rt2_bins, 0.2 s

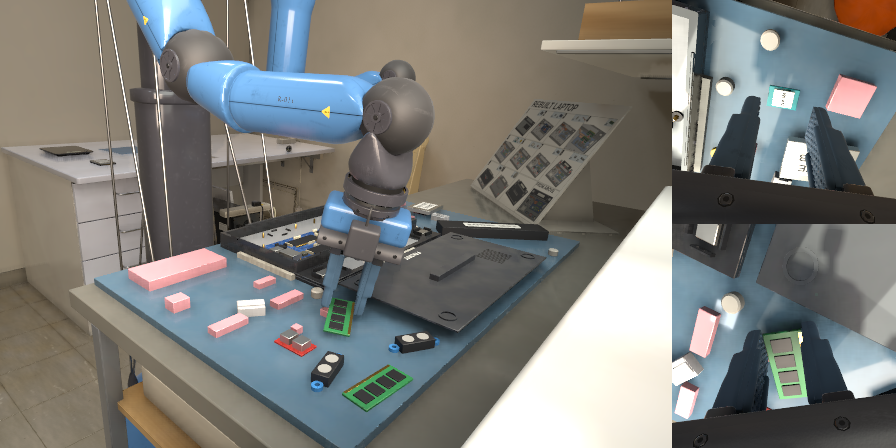R 571 -185 31, -22 -1 -98, 80 57 -19, 29. L 332 246 69, 0 0 -100, -11 99 0, 38. Base. Camera 879 -573 277, -62 73 -30, 75 66 5

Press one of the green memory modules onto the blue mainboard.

0 129 128 129 128 128 128 255 128 128 128 128 128 128 152 128 128 128
